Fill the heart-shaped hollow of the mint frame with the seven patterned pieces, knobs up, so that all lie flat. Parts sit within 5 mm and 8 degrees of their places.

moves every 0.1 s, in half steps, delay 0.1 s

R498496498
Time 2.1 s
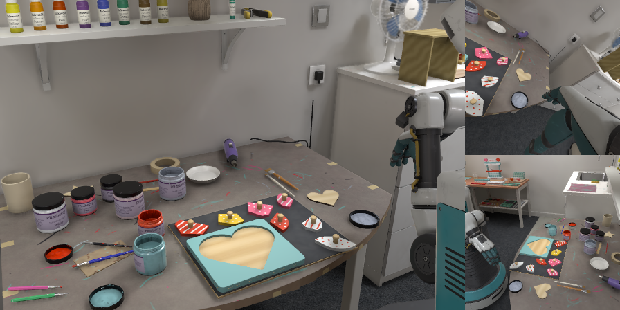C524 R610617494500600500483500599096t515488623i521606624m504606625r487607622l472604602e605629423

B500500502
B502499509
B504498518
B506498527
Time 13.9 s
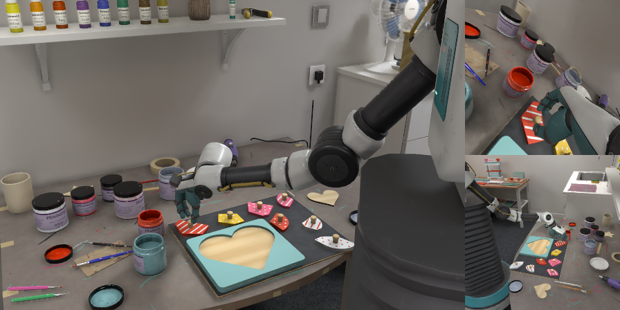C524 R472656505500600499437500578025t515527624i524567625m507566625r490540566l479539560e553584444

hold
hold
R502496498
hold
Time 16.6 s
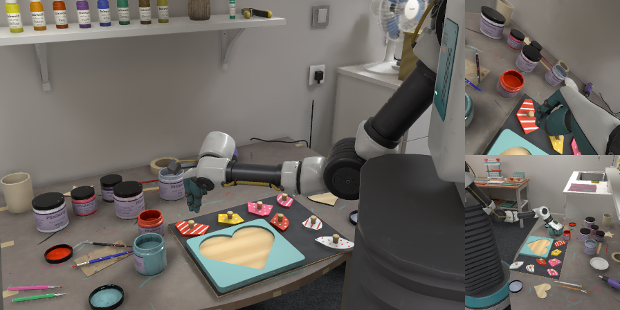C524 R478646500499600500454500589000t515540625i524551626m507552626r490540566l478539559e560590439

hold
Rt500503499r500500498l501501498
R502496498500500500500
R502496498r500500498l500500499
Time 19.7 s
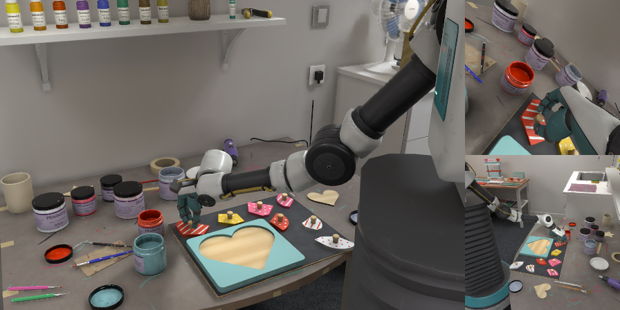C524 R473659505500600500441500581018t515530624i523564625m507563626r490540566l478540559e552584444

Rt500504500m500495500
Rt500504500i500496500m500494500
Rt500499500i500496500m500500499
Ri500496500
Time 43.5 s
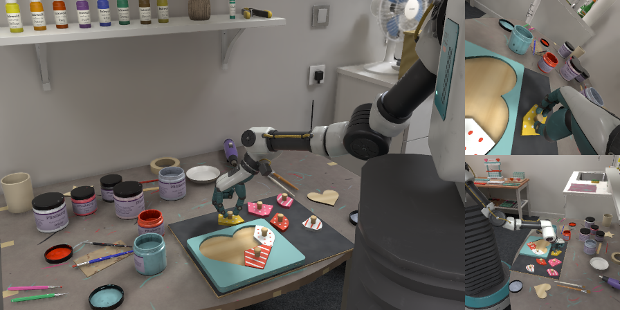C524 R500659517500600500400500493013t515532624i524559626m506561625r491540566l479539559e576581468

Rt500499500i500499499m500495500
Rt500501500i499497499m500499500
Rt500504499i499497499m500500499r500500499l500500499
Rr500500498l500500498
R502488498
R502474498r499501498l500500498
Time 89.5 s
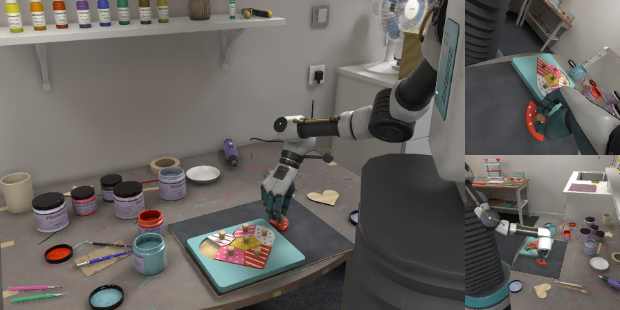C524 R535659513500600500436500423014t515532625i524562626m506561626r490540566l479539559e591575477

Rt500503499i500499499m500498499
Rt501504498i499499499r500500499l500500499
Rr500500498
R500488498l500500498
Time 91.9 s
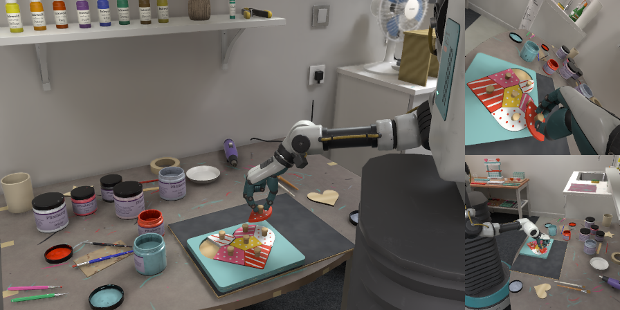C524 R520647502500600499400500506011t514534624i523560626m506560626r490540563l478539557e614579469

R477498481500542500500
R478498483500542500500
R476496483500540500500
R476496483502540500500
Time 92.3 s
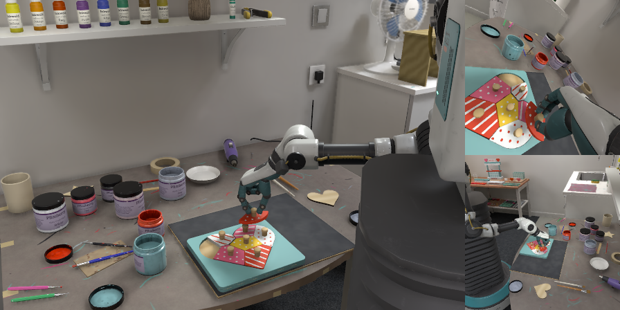C524 R516647499500600500406500534011t514534624i523560626m506560626r490540563l478539557e611587459

R478498483502540500500
R478498483500540500500
R478498483500540500500
R478498483502540500500
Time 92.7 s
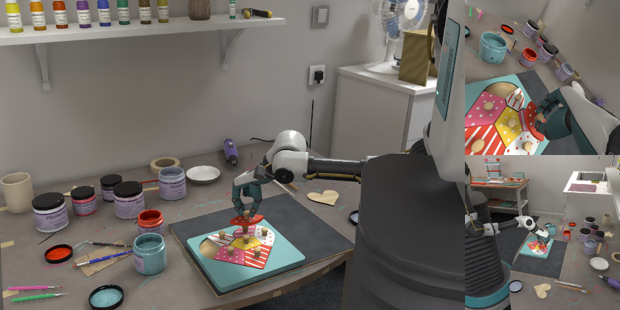C524 R511647496500600500420500560011t514534624i523560626m506560626r490540563l478539557e604593448

R475498481502540500500
R475498481500540500500
R478496483500540500500
R478496483500540498500
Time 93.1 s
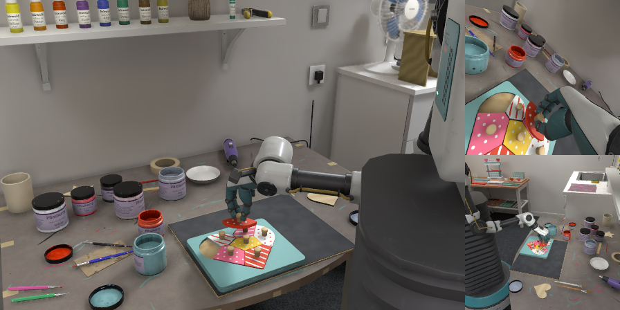C524 R506647492499600500440500580011t514534624i523560626m506560626r490540563l478539557e594597438

R478498483500540498500
R478498483500540500500
R478498483502540500500t501503500m500498499
R478496483502540500500
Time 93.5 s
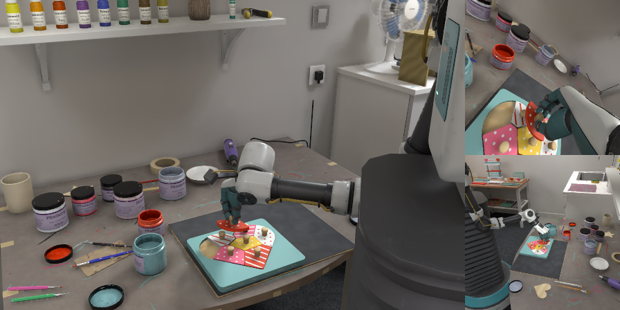C524 R501647489500600500465500594011t514534624i523560626m506560626r490540563l478539557e583598431

R477496481500540500500
R477496481500540500500
R478496483500540500500
R478496483500542500500
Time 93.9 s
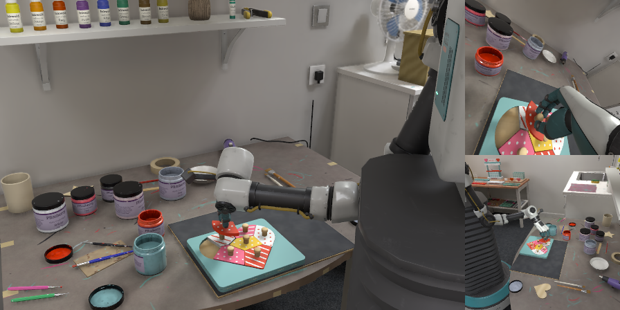C524 R497647486500600500494500600011t515533625i523560626m506559626r490540563l478539557e572596426

R478498483500542500500
R478498483500540500500
R478496483500540500500
R477498481500540500500
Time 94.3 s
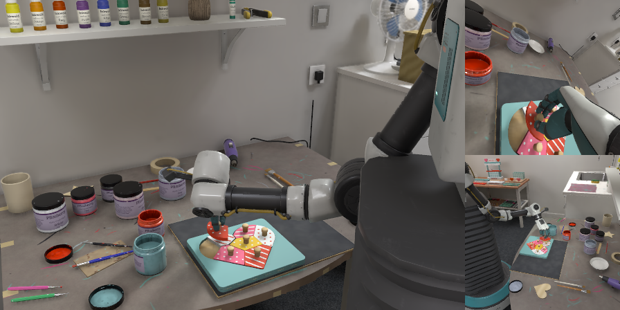C524 R492647483500600500523500597011t515533625i523560626m506559626r490540563l478539557e560592425

R480500482500540500500
R482508484500534500500
R486516488500526500500
R493524491500516500500
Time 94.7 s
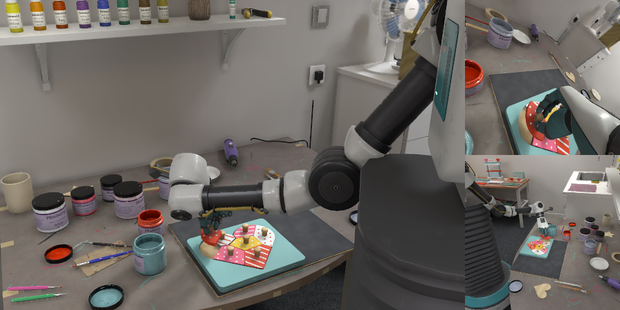C524 R487648479500600500549500587011t515533625i523560626m506559626r490540563l478539557e548586425

R498522496
R500516498
R502506500
hold
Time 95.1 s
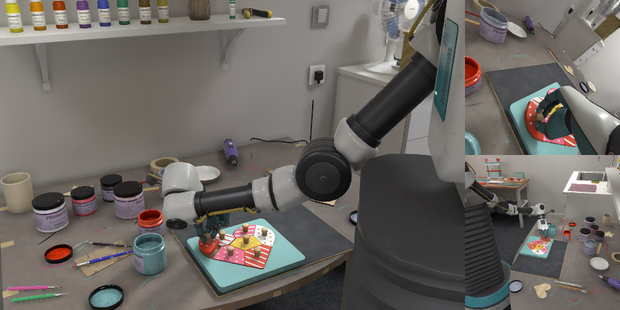C524 R486653478500600500555500584011t515533625i523560626m506559626r490540563l478539557e544583426

R502498498
hold
hold
hold
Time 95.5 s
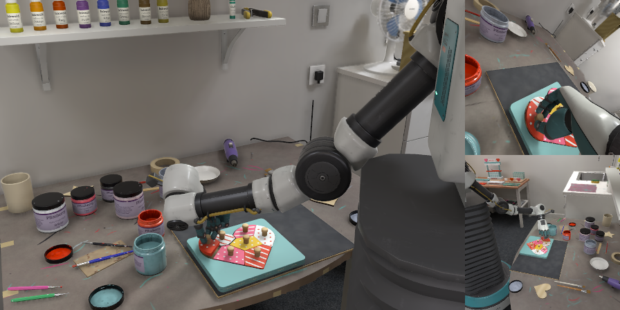C524 R486654478500600500555500584011t515533625i523560626m506559626r490540563l478539557e544583426

hold
R502498500
R504500499500498500500
R504504498
R504504498
R502502498
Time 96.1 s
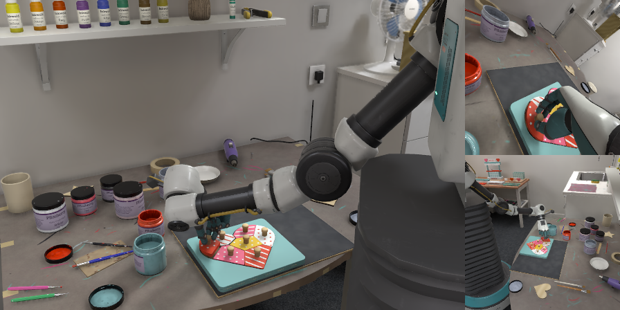C524 R487654478500600500554500584011t515533625i523560626m506559626r490540563l478539557e544583426

R500500500
hold
R502498500
R504498499
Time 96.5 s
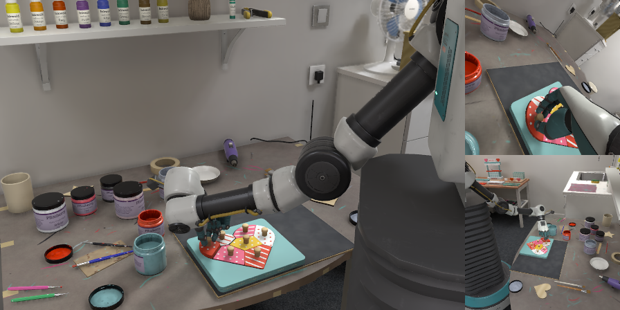C524 R486655479500600500554500584011t515533625i523560626m506559626r490540563l478539557e543582427

R504500499
R502502498
R502504498t499504498
R500506498
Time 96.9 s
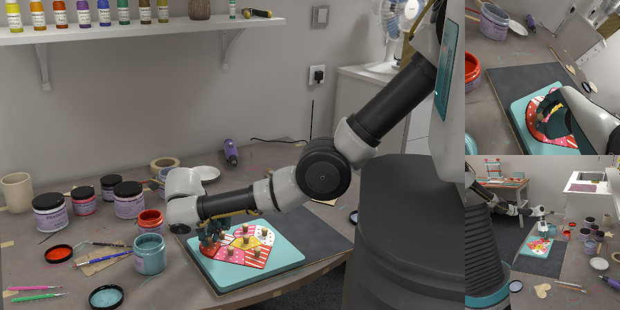C524 R487656479500600500554500584011t515533625i523560626m506559626r490540563l478539557e544583427

R500506498
R502502498500498500500
hold
hold
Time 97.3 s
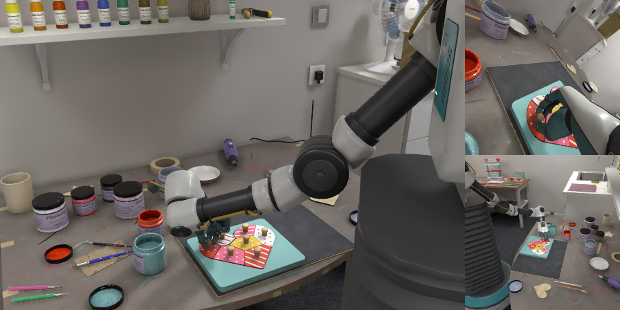C524 R487658479500600500554500584011t514534624i523560626m506559625r490540563l478539557e543582427

hold
Rt500502500i500499500m500499500
Rt501500500i500500501m500500501
Rt500498500i500502500m500502500
Rt500496500i500504500m500504500
R500496498t500490500i500511499m500511499r500500501l500500501
Ri500509500r500500502
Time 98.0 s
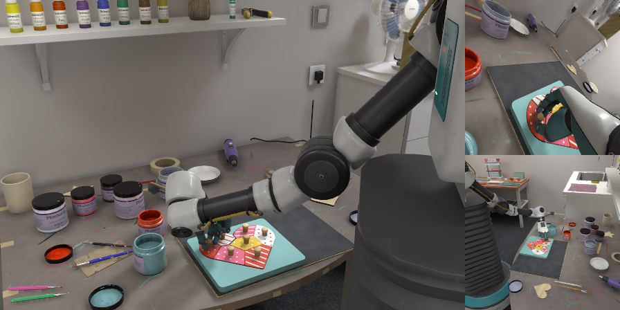C524 R487658479500600500553500585018t514530624i524564626m506563626r490540563l478539557e543582427

Rl500500502
Rt501498500i500501500r500500502
Rl501500501
hold
R502486498
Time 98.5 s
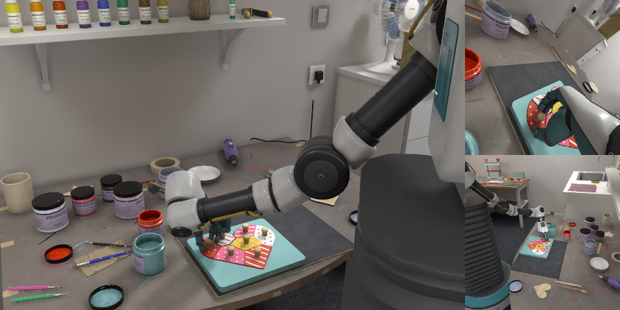C524 R487658479500600500553500585033t515523624i524571626m506570625r490540566l478539559e543582427

R502470498m501501501
R510458499
R522454501500496500500
R549458502500490500500m500499500
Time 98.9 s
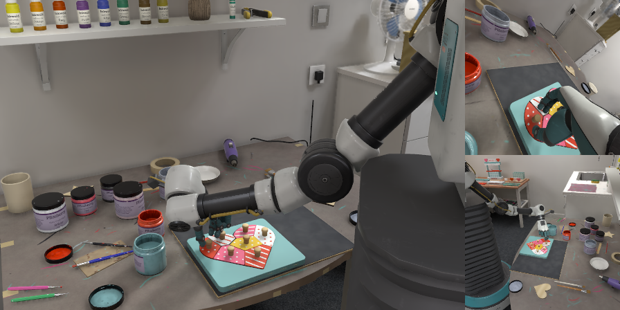C524 R487653479500600500553500585034t515523624i524571626m507572626r490540566l479539559e545584426

R571466505500482500500
R589472505500480500500
R594474506500478500500
R594474506502478500500
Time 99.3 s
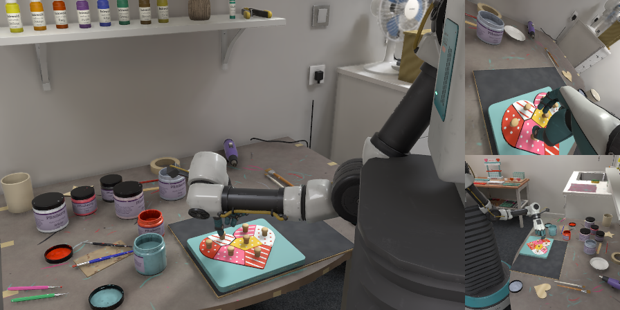C524 R500646480500600500544500590033t515523624i524571626m507571626r490540566l479539559e562593423

R590474507502478500500
R590474507500480500500
R590474507500480500500
R592474507500478498500
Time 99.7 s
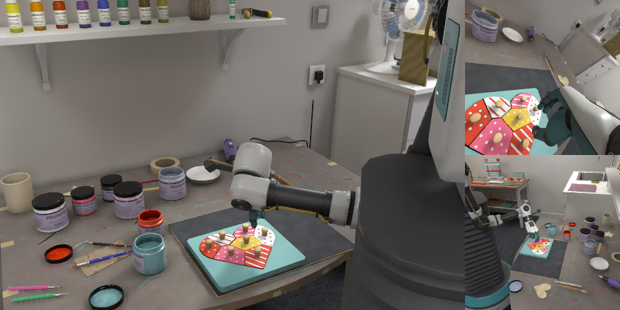C524 R519641481499600500529500596033t515523624i524571626m507571626r490540566l479539559e585599422

R592474507500478498500
R579476504500482500500
R559482503500486500500
R534490502500492500500
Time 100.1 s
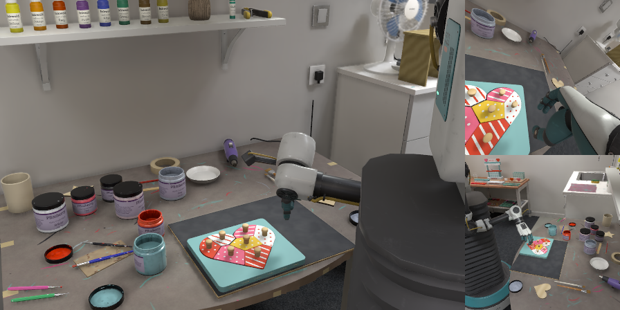C524 R538637483500600500515500599033t515523624i524571626m507571626r490540566l479539559e607598426

hold
hold
hold
hold
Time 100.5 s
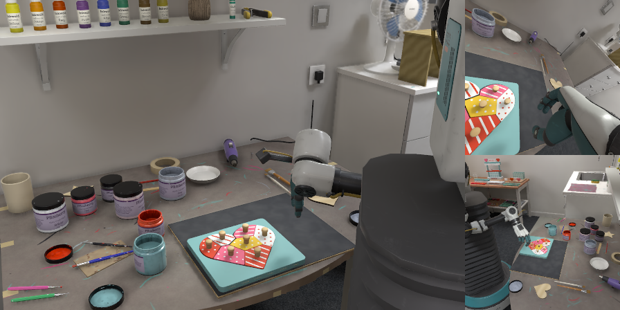C524 R542636483500600500511500599033t515523624i524571626m507571626r490540566l479539559e614596428

hold
R498498498
hold
hold
hold
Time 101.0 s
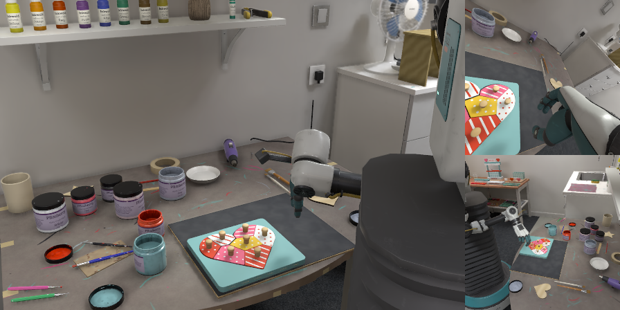C524 R542636483500600500512500599033t515523624i524571626m507571626r490540566l479539559e613596428

hold
hold
hold
hold
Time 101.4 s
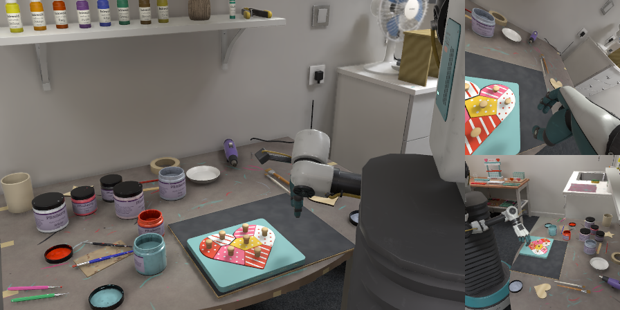C524 R542636483500600500512500599033t515523624i524571626m507571626r490540566l479539559e613596428

hold
hold
hold
hold
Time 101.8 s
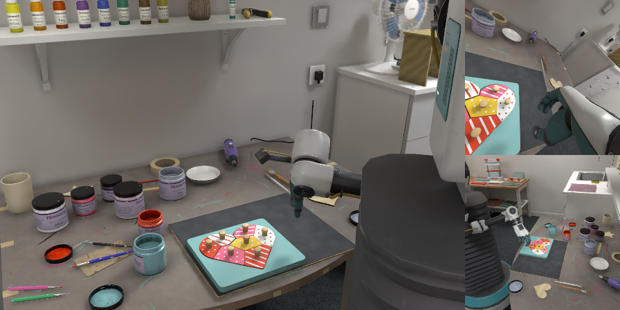C524 R542636483500600500512500599033t515523624i524571626m507571626r490540566l479539559e613596428

done
